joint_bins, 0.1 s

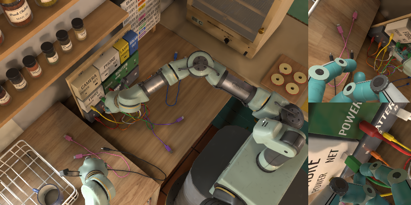R joints 105 -6 -112 71 -127 76 63, 654 95 170, 59 0 -81, -81 1 -59, 15, tips 0 27 100, 8 4 145, -8 4 146. L joints 129 77 -108 121 -108 77 0, 486 339 298, 58 -27 -77, 70 -32 64, 21, tips 0 -28 100, 12 -7 146, -11 -7 146. Torso joints 384. Base. Camera 148 435 1333, 27 -36 -89, -77 -64 2

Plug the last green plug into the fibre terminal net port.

128 128 128 126 129 128 126 0 128 128 128 128 128 128 128 128 128 128 128 128 128 128 128 128 37 128 128 128 128 128 128 128 128 128 128 128 128 128
